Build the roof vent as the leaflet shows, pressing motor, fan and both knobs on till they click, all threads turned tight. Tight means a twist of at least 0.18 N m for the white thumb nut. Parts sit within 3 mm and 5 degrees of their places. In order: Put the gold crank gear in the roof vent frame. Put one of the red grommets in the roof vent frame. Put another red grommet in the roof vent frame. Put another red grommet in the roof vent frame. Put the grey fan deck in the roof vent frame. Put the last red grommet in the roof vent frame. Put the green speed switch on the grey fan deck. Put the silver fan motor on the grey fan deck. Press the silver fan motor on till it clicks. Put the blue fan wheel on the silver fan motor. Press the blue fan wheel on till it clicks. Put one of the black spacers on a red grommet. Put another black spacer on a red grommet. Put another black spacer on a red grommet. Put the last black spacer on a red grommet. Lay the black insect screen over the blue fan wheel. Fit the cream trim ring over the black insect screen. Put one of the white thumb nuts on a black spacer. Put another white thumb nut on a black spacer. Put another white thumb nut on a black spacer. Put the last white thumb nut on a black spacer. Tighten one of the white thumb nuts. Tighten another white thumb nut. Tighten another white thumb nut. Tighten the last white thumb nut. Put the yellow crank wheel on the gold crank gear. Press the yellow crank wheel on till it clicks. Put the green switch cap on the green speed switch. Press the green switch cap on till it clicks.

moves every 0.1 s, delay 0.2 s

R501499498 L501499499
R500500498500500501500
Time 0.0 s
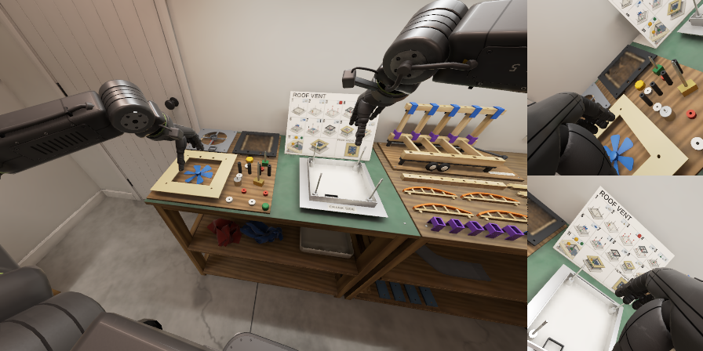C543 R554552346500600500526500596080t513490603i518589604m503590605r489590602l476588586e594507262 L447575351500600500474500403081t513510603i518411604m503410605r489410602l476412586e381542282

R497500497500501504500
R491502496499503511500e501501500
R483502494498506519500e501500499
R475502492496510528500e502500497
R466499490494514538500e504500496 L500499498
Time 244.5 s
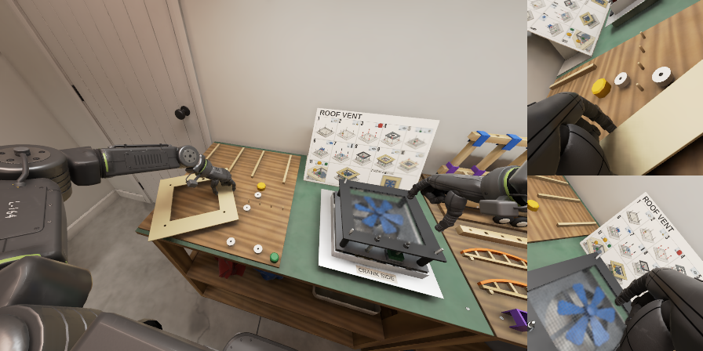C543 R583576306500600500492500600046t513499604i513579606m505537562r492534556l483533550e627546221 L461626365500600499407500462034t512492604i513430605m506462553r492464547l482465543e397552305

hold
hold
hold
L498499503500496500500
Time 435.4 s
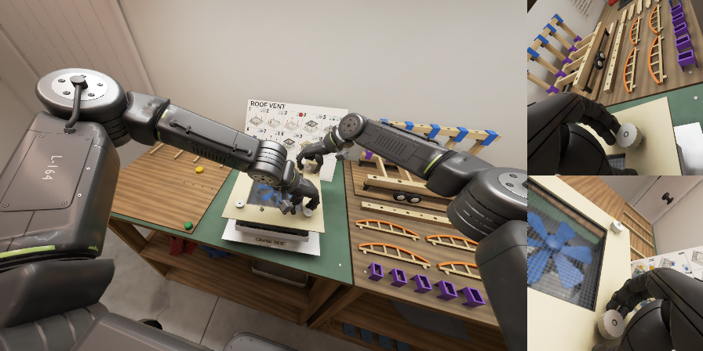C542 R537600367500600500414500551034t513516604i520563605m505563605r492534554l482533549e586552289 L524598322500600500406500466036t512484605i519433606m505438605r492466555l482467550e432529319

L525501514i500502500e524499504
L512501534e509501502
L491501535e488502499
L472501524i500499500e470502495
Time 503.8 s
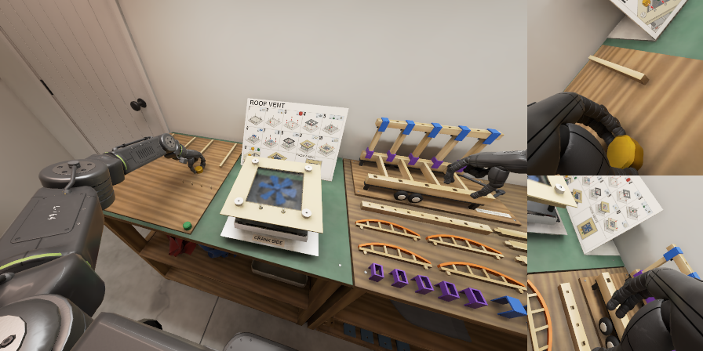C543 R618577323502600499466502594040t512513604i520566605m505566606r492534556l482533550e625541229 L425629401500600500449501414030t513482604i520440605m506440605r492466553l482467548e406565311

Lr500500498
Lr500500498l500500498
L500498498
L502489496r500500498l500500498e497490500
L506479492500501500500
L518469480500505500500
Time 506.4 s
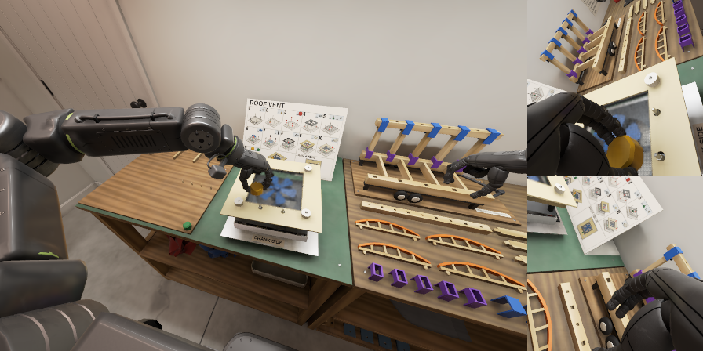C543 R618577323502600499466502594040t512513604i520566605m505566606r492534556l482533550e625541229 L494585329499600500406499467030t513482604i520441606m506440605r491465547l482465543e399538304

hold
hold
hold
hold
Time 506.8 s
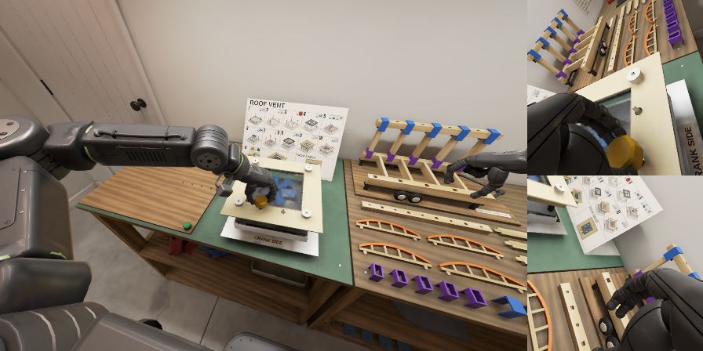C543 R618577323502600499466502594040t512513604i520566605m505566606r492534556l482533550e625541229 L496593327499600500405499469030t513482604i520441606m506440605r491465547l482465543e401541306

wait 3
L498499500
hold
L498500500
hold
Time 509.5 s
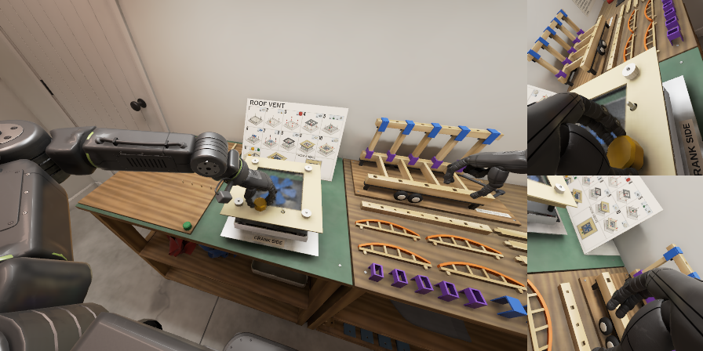C543 R618577323502600499466502594040t512513604i520566605m505566606r492534556l482533550e625541229 L496596326500600502405501469031t513484605i520440606m505440605r491464547l482465543e400543306

L499490499t500502500i500497500m500497500
L503489500t500505500i500494500m500495500r500500502l500501501
L507491501t500503500r500501503l500502505
L511494502t500502500r500502506l500501504e511491507
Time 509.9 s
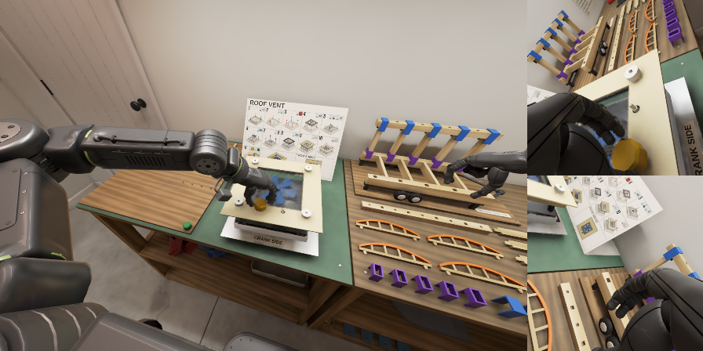C543 R618577323502600499466502594040t512513604i520566605m505566606r492534556l482533550e625541229 L496593326500600502405501469038t513487605i520436606m505436605r491464547l482465543e400542306

L513497503
L514499503r500500503l500500501
L514500503r500500502l500500501
L510501502r500500502l500500501
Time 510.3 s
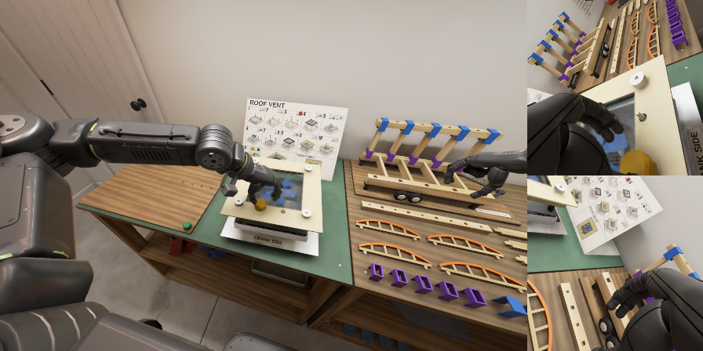C543 R618577323502600499466502594040t512513604i520566605m505566606r492534556l482533550e625541229 L500592327500600502405500469043t513489605i520433606m505433605r492466553l482466547e404539308

L505503501l501500501
L501505500l501500501
L499507499r500500501
L499508499t499500500l500500501
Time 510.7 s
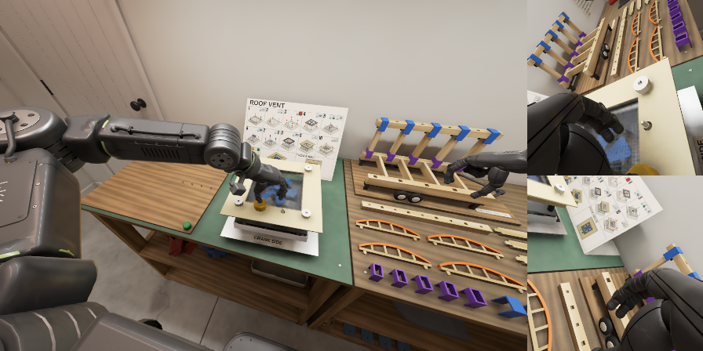C543 R618577323502600499466502594040t512513604i520566605m505566606r492534556l482533550e625541229 L503593328500600502405501469043t513489605i520433606m505433605r492466555l482467548e406539310

L499511499
L499513500
L499514501t500498500
L498514501t501497500
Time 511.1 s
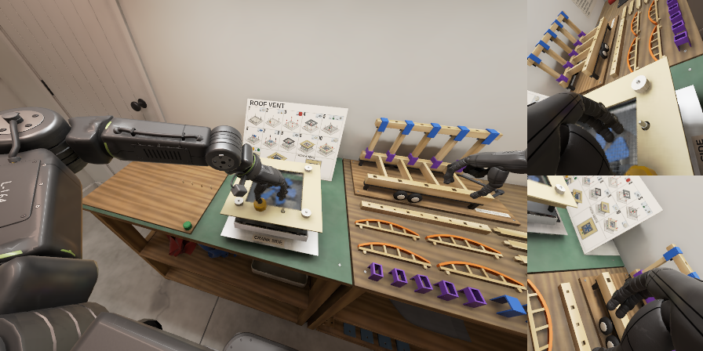C543 R618577324502600499466502594040t512513604i520566605m505566606r492534556l482533550e625541230 L503594329499600502405500469045t512491604i520433606m505433605r492466556l482467549e407540312

hold
Lt502495501
hold
Lt502494502
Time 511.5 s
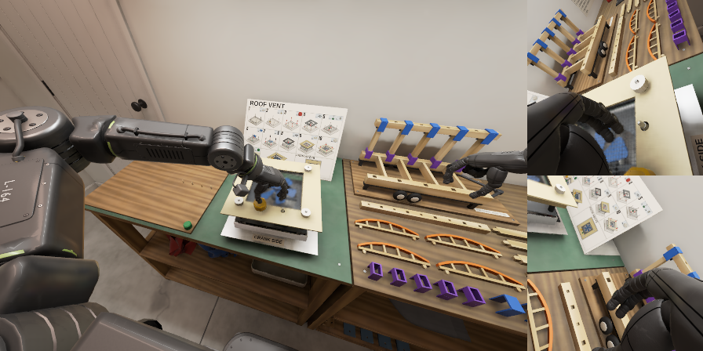C542 R618577324502600499466502594040t512513604i520566605m505566606r492534556l482533550e625541230 L503594329498600502405498469046t511491603i520433606m505433605r492466556l482467549e408540312

Lt502493502
L497512501
L497510501t503493501
L497506501t503493501
L497504502t503492500
L498502501
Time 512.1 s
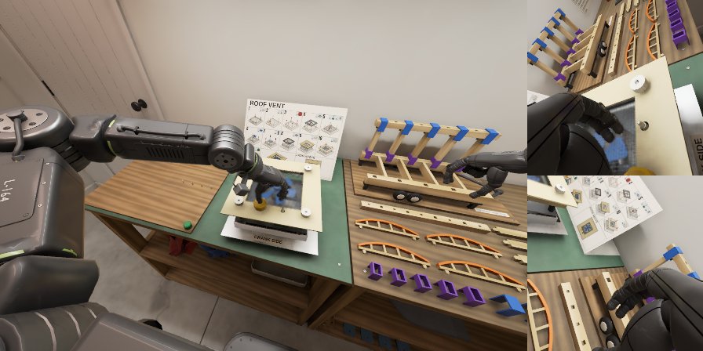C542 R618577324502600499466502594040t512513604i520566605m505566606r492534556l482533550e625541230 L503594329497600501405498469045t511490605i520433606m505433605r492466556l482467549e408539312

L498500500t503493500
L498499499
L499498499t501494499
L499497499
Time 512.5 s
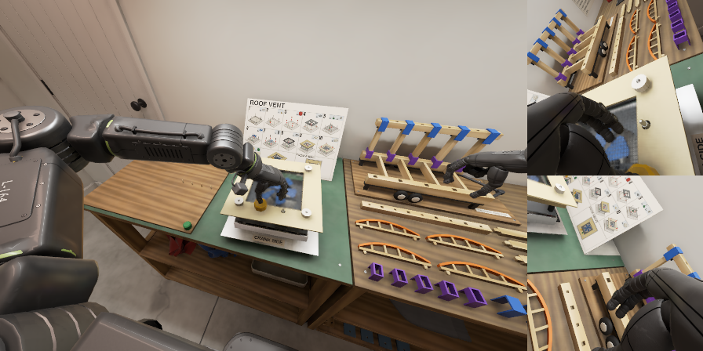C543 R618577324502600499466502594040t512513604i520566605m505566606r492534556l482533550e625541229 L503593329498600501405499469042t514488605i520433606m505433605r492466556l482467549e408539311

Lt500498499
Lt499504500
Lt498506500
hold
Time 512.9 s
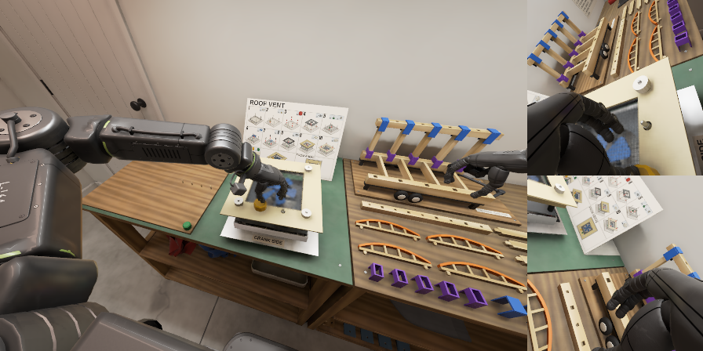C543 R618577323502600499466502594040t512513604i520566605m505566606r492534556l482533550e625541229 L503592328500600502405500469037t515483604i520433606m505433605r492466556l482467549e407539310

hold
hold
hold
R499499499 L499497499
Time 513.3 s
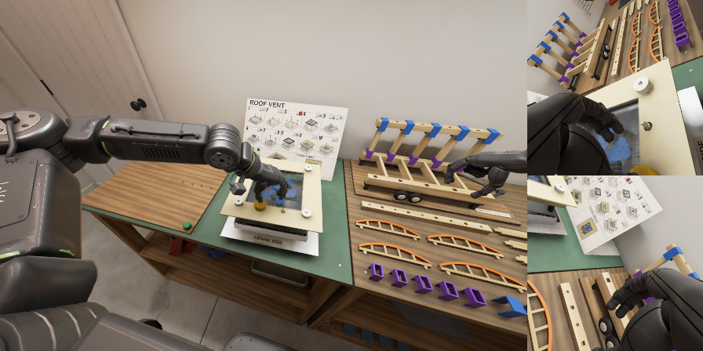C543 R618577323502600499466502594040t512513604i520566605m505566606r492534556l482533550e625541229 L503592328500600502405501469043t513488604i520433606m505433605r492466556l482467549e407540310

L497487499
L492477499500499500500
L473476500500496500500
L452483500500493500500e461503469
L433497500500491500500
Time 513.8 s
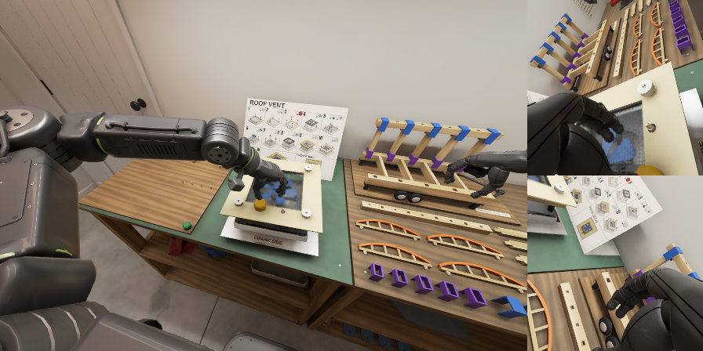C543 R618577323502600499466502594040t512513604i520566605m505566606r492534556l482533550e625541229 L502588328500600502405501469043t513488604i520433606m505433605r492466556l482467549e406539309

L421509500499489500500
L416516500499489500500
L414520500499488500500
L413522500499488500500
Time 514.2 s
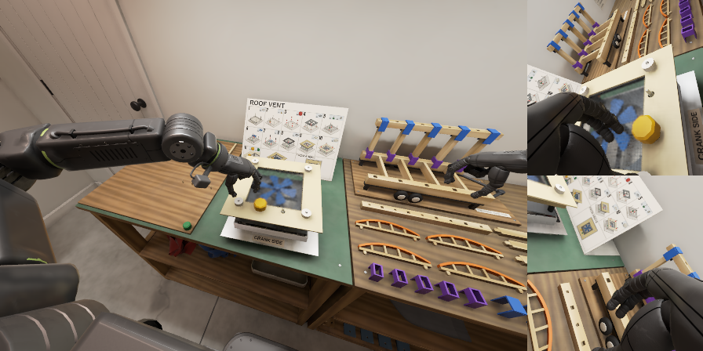C543 R618577323502600499466502594040t512513604i520566605m505566606r492534556l482533550e625541229 L482587329501600502409501460043t513488604i520433606m505433605r492466556l482467549e392542298

L413523500499488501500
L415527500499488501500
L419533499499489501500e484528436
L435544499499491501500e490521450
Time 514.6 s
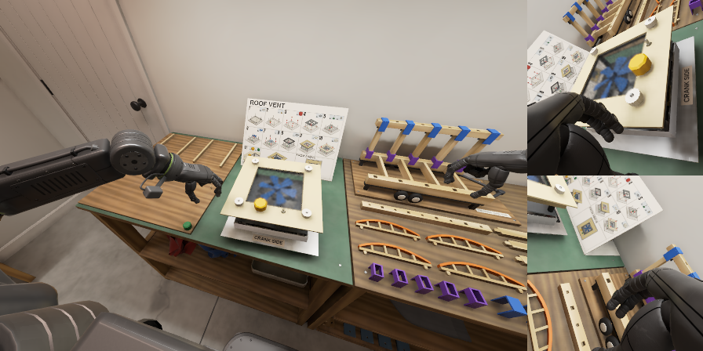C543 R618577323502600499466502594040t512513604i520566605m505566606r492534556l482533550e625541229 L453594330501600501415501447043t513488604i520433606m505433605r492466556l482467549e375556270

L453554499499494501500e495515467
L473554499e498508484
L487545499500498501500
L495529499
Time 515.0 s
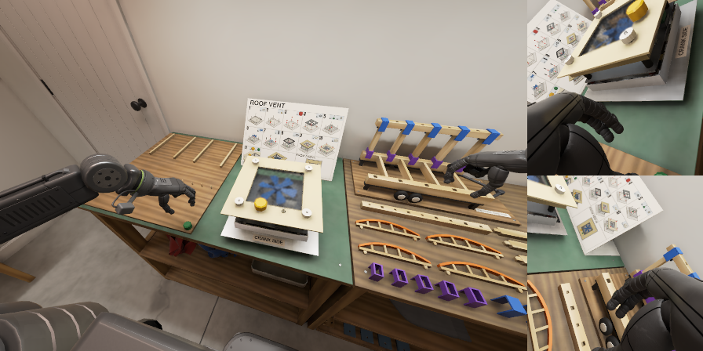C543 R618577324502600499466502594040t512513604i520566605m505566606r492534556l482533550e626541229 L436609330501600500420501440043t513488604i520433606m505433605r492466556l482467549e373561257

hold
hold
hold
hold
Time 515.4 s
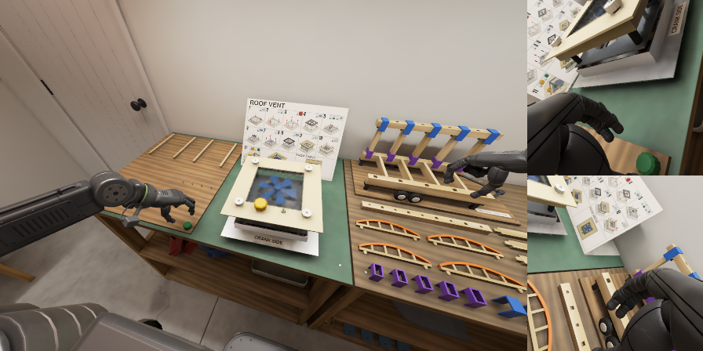C543 R618577323502600499466502594040t512513604i520566605m505566606r492534556l482533550e625541229 L434616330500600500420500440043t513488604i520433606m505433605r492466556l482467549e372562257

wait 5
L501512499t500499500i500502500m500502500l501501501
L501524499t500494500i499503500r500500499l501501500
L501533499t500497500i500503500r500501500l500500501
L500533499t500498500m500501500r500501500
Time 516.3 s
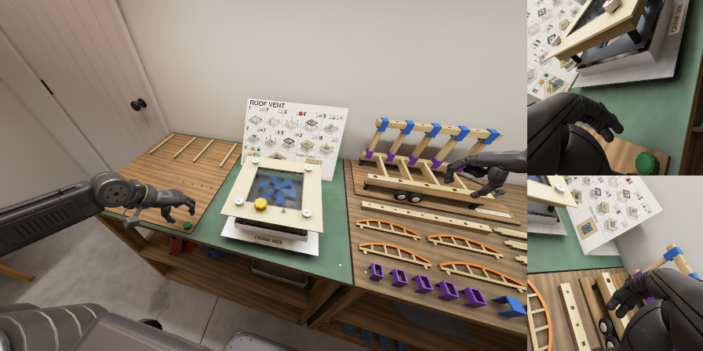C543 R618577323502600499466502594040t512513604i520566605m505566606r492534556l482533550e625541229 L434617330500600500420500440042t513488604i520433606m505433605r492466556l482467550e372561257

L500524499t500494499i500504499m500504499r500500499l500500499
Lt500499500i500502500m500501500r500499500l501500500
Lt500495499i499504499m500503499r500499499l500500499
Lt500502500i500499500m500500501r500500501l500500501
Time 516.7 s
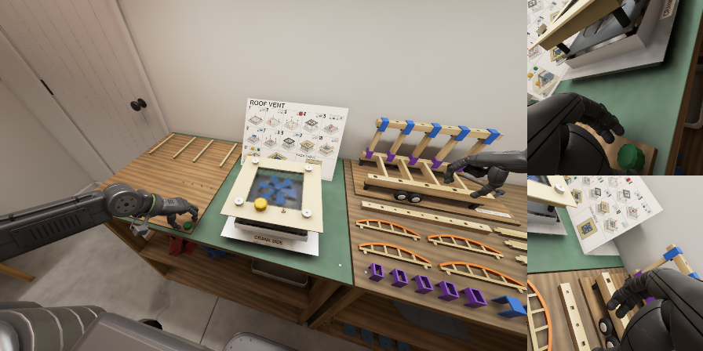C543 R618577323502600499466502594040t512513604i520566605m505566606r492534556l482533550e625541229 L435627330500600500420500440033t513483604i520437605m505437605r492467555l482467550e373560261

Li500499500
hold
Lt500499501i500502500m500503500
L499500499t500496501i500505500m500506500
hold
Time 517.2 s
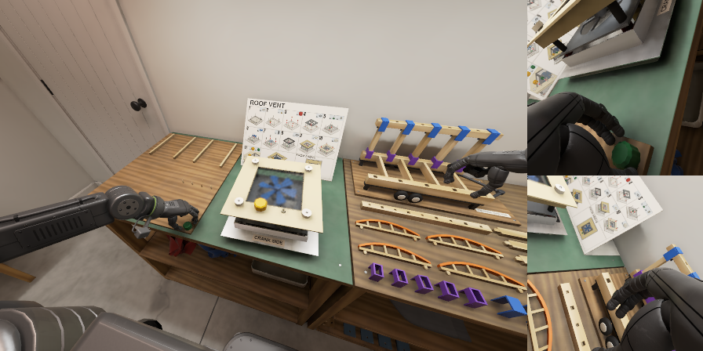C543 R618577323502600499466502594040t512513604i520566605m505566606r492534556l482533550e625541229 L435628330500600500420500440033t513483604i520437605m505437606r492466556l482467550e373560261

L499501500t500495500i500505500m500506500
Lt500495500i500505500m500506500
L500501500t500495500i500505500m500506500
L500501499t500500499i500503500m500500499
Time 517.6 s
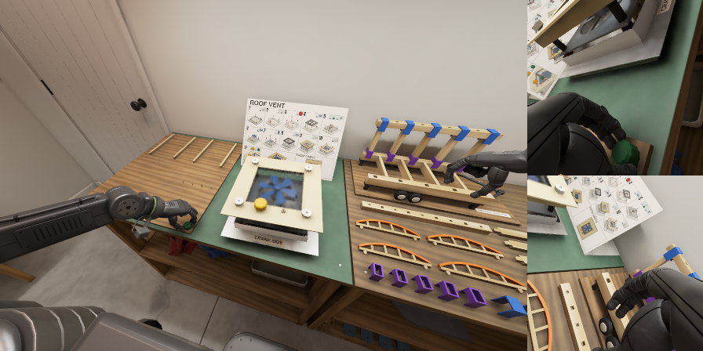C543 R618577323502600499466502594040t512513604i520566605m505566606r492534556l482533550e625541229 L435628330500600500420500440022t513479605i520444605m505444606r492466556l482467550e373560261

Lt500494498i500501499m500503498r500500499l500500499
Lt500489497i499503499m500505498r500500498l500500498
Lt501487497m500506498r500500497l501500498
Li499504499l501500498
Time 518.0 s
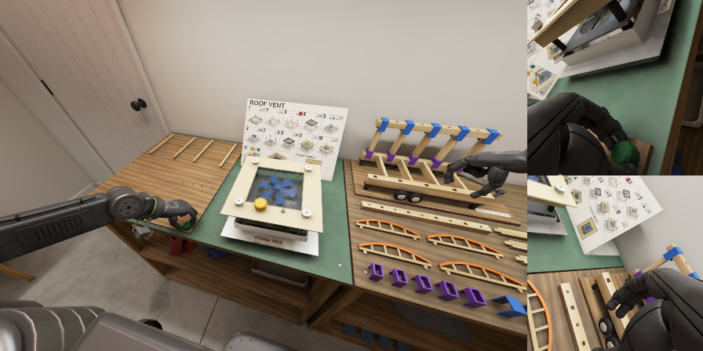C543 R618577323502600499466502594040t512513604i520566605m505566606r492534556l482533550e625541229 L435629330500600500420500440021t513478604i520445605m505445605r492466555l482467550e373560261

Lr500500498l501499498
Lt501489498r500500498l501500498
Lr500500498l500500498
hold
L500499499r500500498l500500498
L500489499
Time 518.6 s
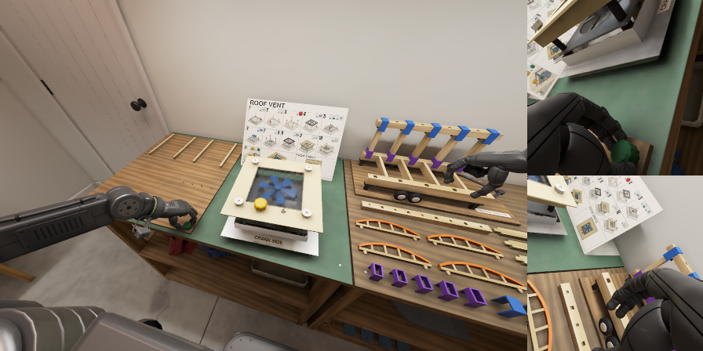C543 R618577324502600499466502594040t512513604i520566605m505566606r492534556l482533550e625541229 L435629330500600500420500440020t513478605i520445605m505445605r492467551l482467546e373560261

L500476499
L500457499t500489497r500499498l500499498
L501442499
L509431498500501501500
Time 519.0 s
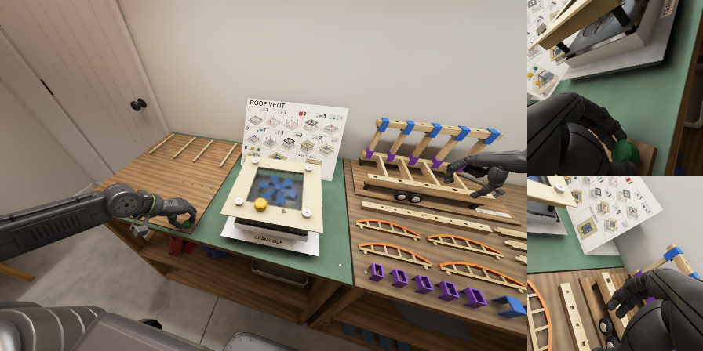C543 R618577323502600499466502594040t512513604i520566605m505566606r492534556l482533550e625541229 L435623330500600500420500440020t513478605i520445605m505446605r492466549l482467544e373560259

L521429497500502501500
L540439496500503501500i500505499r499499499l500499499
L558453494500504500500
L572467493500506500500
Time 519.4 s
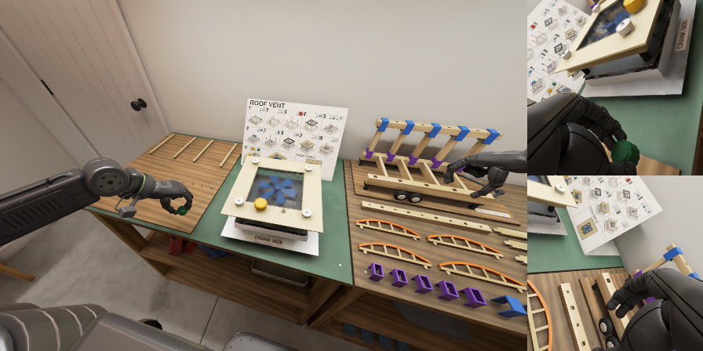C543 R618577324502600499466502594040t512513604i520566605m505566606r492534556l482533550e625541229 L438605330500600500420500440020t513477605i520445605m505445605r492466548l482466543e373560258

L579475492500506499500
L582479491500507499500e532471571
L583481491500506499500e539467572
L583482491500507499500e549463571
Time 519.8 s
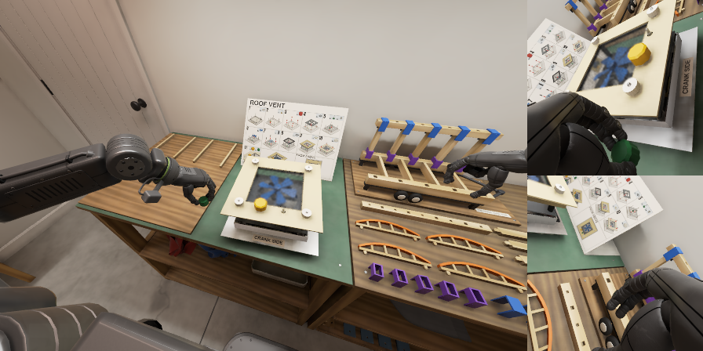C543 R618577323502600499466502594040t512513604i520566605m505566606r492534556l482533550e625541229 L459594328499600500417499445020t513477605i520445605m505445605r491465547l482465542e376554273

L583482491500506499500
L583482491500507499500
L582484491500506499500
L575496492500506499500
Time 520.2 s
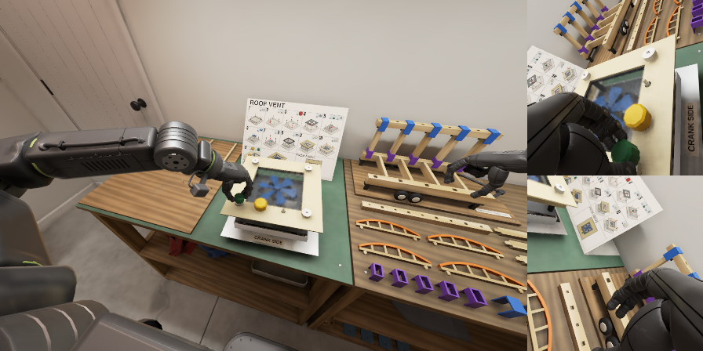C543 R618577323502600499466502594040t512513604i520566605m505566606r492534556l482533550e625541229 L485588326499600500413499451020t513477605i520445605m505445605r491465547l482465542e389544295

L564510493500505499500
L543522495e545501526
L524526497e526507516
L509521498e512507508
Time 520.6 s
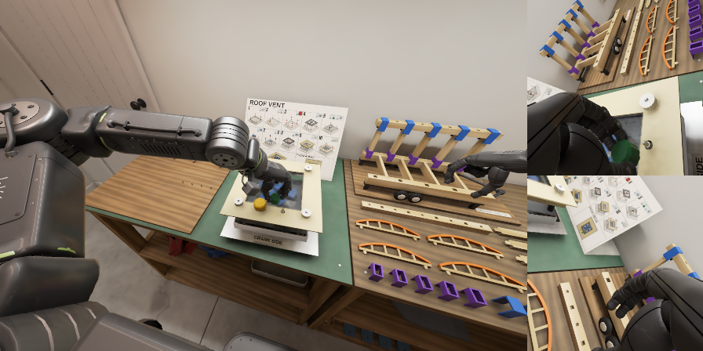C543 R618577323502600499466502594040t512513604i520566605m505566606r492534556l482533550e625541229 L508587323499600500410499456020t513477605i520445605m505445605r491465547l482465542e409536311

hold
hold
hold
hold
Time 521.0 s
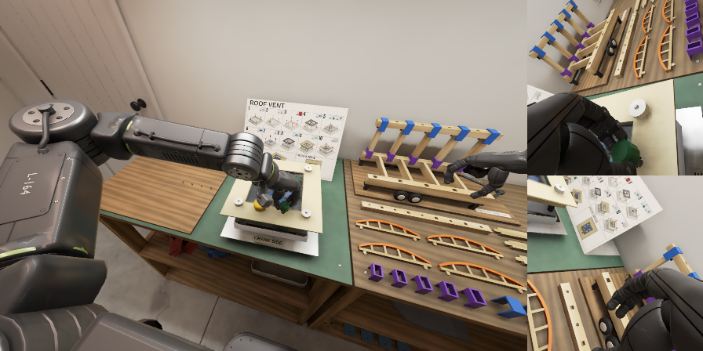C543 R618577323502600499466502594040t512513604i520566605m505566606r492534556l482533550e625541229 L512593323499600500410499457020t513477605i520445605m505445605r491465547l482465542e416538315

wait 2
L498500499
hold
L497499500499500499500
L497500500
L497501500
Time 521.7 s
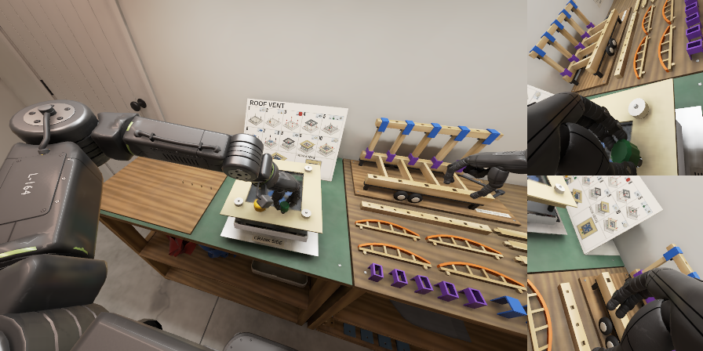C543 R618577323502600499466502594040t512513604i520566605m505566606r492534556l482533550e625541229 L512594323500600500410500457020t513477605i520445605m505445605r491465547l482465542e416539315

L498504499
L498505499
L499505499
L499505499
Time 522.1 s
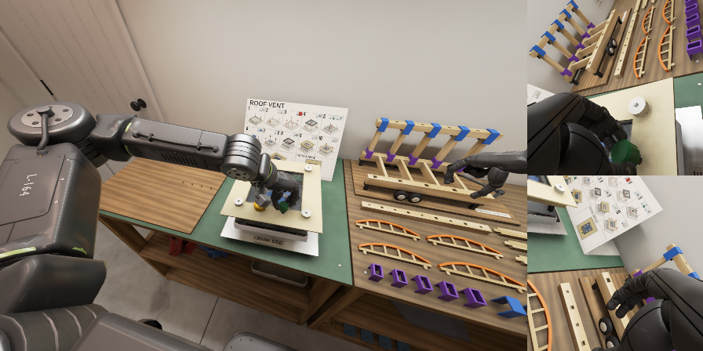C543 R618577323502600499466502594040t512513604i520566605m505566606r492534556l482533550e625541229 L511594323500600499410500457020t513477605i520445605m505445605r491465547l482465542e415539315

hold
hold
hold
hold
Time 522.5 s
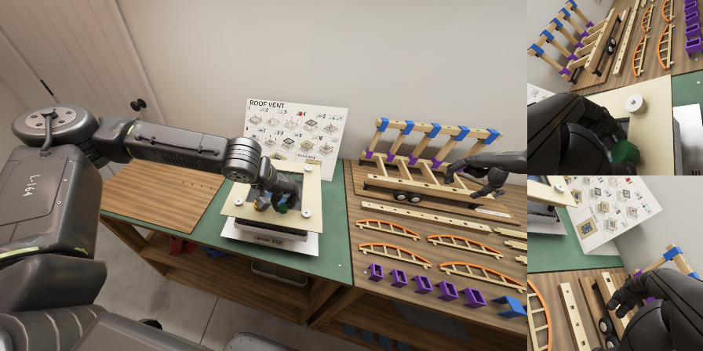C543 R618577323502600499466502594040t512513604i520566605m505566606r492534556l482533550e625541229 L511596323500600499410500457020t513477605i520445605m505445605r491465547l482465542e415540315

hold
hold
L498500499
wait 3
L499499499t501492498i499504499m500504499r500499500
L499498499t500497500i500501500m500501500
Lt500501500i500499500m500499500r500501500
L499497499t500501500i500499500r500501500
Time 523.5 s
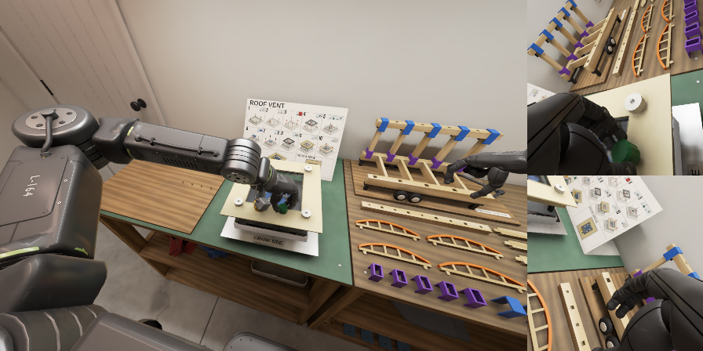C543 R618577323502600499466502594040t512513604i520566605m505566606r492534556l482533550e625541229 L511596323500600499410500457020t513478605i520445605m505445605r491465547l482465542e415540315

L499492500t500502500i500498500m500498500
L500488500t500502500i500497500m500498500
L504488502t500505500i500494500m500494500r500500501l500500501
L509492503r500500503l500501503
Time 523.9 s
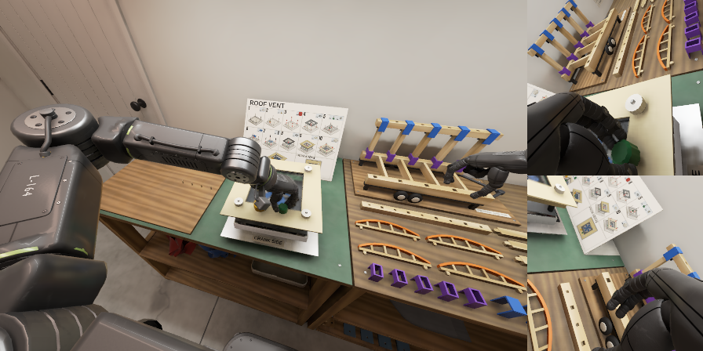C543 R618577323502600499466502594040t512513604i520566605m505566606r492534556l482533550e625541229 L511595323500600499410500457024t513480605i520443605m505443606r491465547l482465542e415539315

L514496505r500501503l500502505
L515499506r500501506l500501503
L511502505
L506503502l501501502
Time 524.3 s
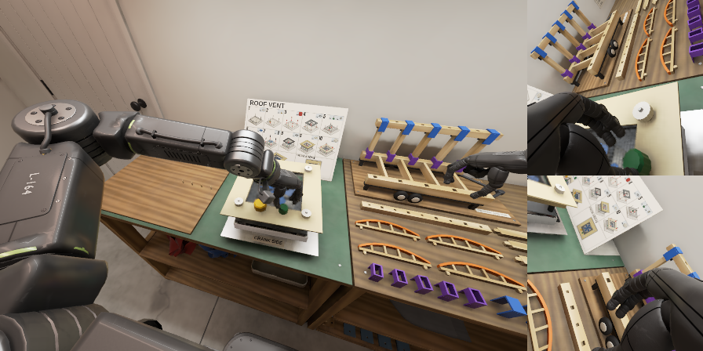C543 R618577323502600499466502594040t512513604i520566605m505566606r492534556l482533550e625541229 L513592324500600499410500457033t513484605i520438605m505438606r491466550l482466545e417539316

L502505500r500500502l501501503
L499507499
L499509499t500499500
L499511500l500500501
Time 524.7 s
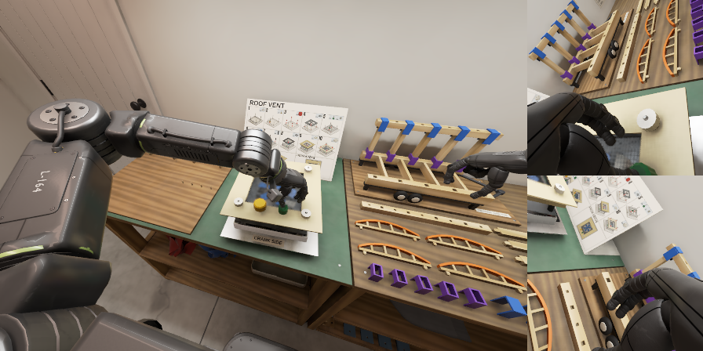C543 R618577323502600499466502594040t512513604i520566605m505566606r492534556l482533550e625541229 L516593326500600499410500457035t513485605i520437605m505438606r492467554l482467548e420539317

L499513500t500499500
L498515501
Lt501497500
L498514501
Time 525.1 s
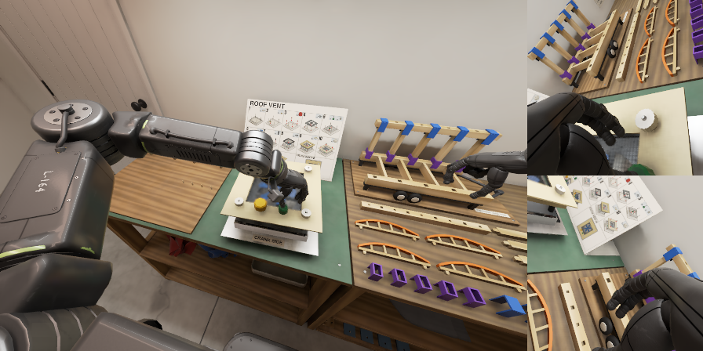C542 R618577324502600499466502594040t512513604i520566605m505566606r492534556l482533550e625541230 L517594326500600499410499457036t512486605i520437605m505438606r492467555l482468550e421539318

Lt501496500
hold
Lt502495501
hold
Lt503494501
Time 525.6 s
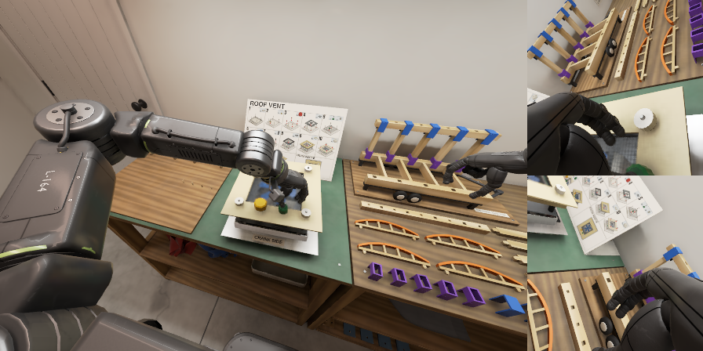C542 R618577324502600499466502594040t512513604i520566605m505566606r492534556l482533550e625541230 L517594326498600498410498457036t511486604i520437605m505438606r492467555l482468550e422539319

L498510501t503494501
L498506501e498502499
L498504501t503494501e497499498
L499502501t503494501e497501499
L499500500e497501499
L498499499t502494500
L498498499
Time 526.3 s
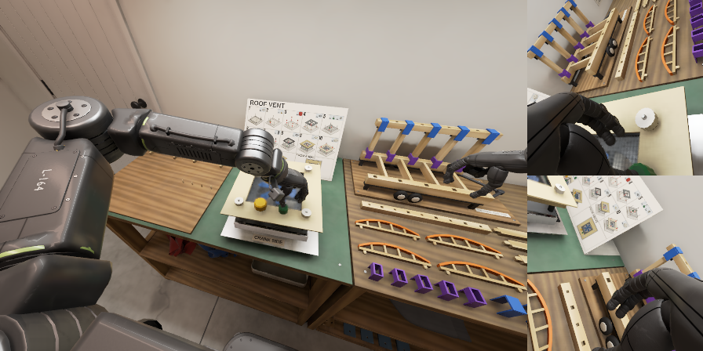C543 R618577324502600499466502594040t512513604i520566605m505566606r492534556l482533550e625541229 L517593326499600498410498457035t513485605i520437605m505438606r492467555l482468550e421538318

L499498499
L499498499
L499498499t499502500
Lt498504500
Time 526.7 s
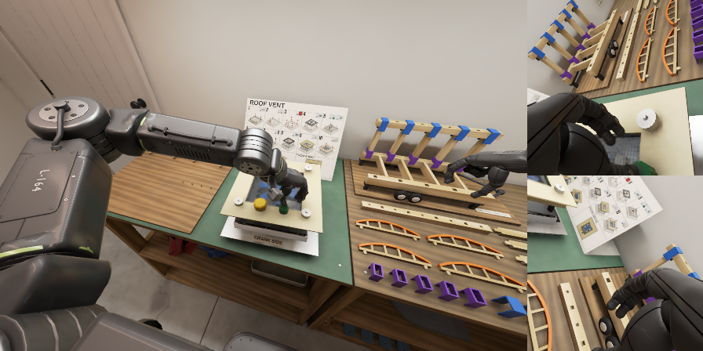C543 R618577323502600499466502594040t512513604i520566605m505566606r492534556l482533550e625541229 L517593326500600499410499457030t514480605i520437605m505438606r492467555l482468550e421538317

hold
hold
hold
Lt500502500m500499500
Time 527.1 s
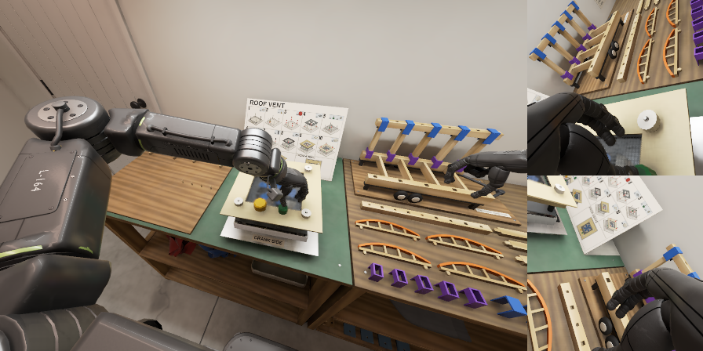C543 R618577323502600499466502594040t512513604i520566605m505566606r492534556l482533550e625541229 L517592326500600499410500457033t513483605i520437605m505438606r492467555l482468550e420538317

L498497499t500507500i500494500m500494500
L496490499
L491481499
L478473500
L463469500
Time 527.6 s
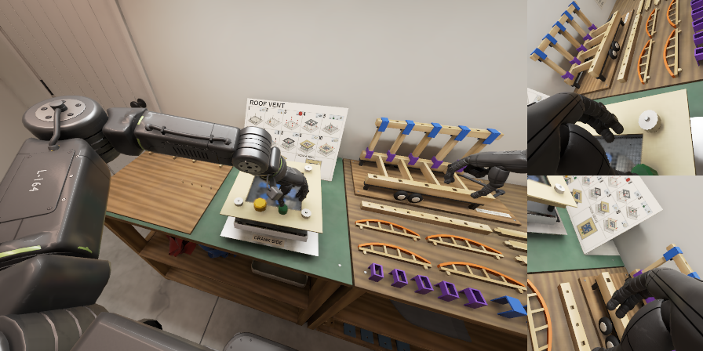C543 R618577323502600499466502594040t512513604i520566605m505566606r492534556l482533550e625541229 L516590326500600499410500457045t513489605i520432605m505432606r492467555l482468550e419537316

L449466501
L441464501500501500500e448498466
L440464501
L444467500
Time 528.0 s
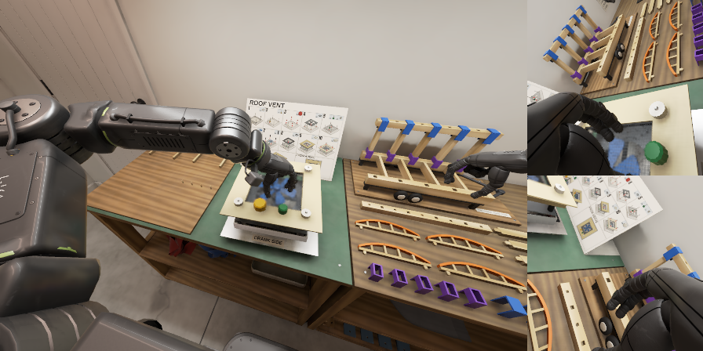C543 R618577323502600499466502594040t512513604i520566605m505566606r492534556l482533550e625541229 L505582326501600499410500457046t513490605i520431605m505432606r492467555l482468550e411536312

L455473500
L466480500
L479488499
L489494499
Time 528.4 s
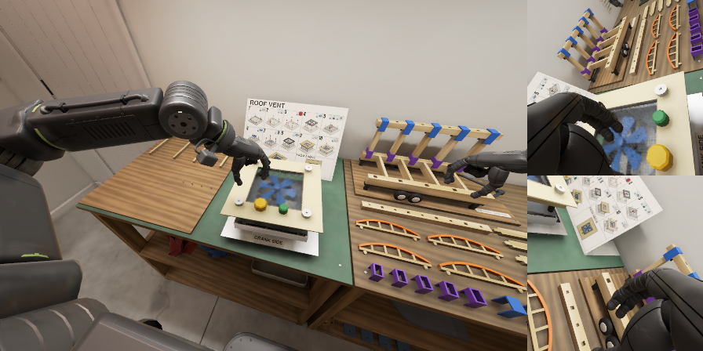C543 R618577323502600499466502594040t512513604i520566605m505566606r492534556l482533550e625541229 L489572327501600499410501457046t513490605i520431605m505432606r492467555l482468550e396536301

hold
L498499499
hold
hold
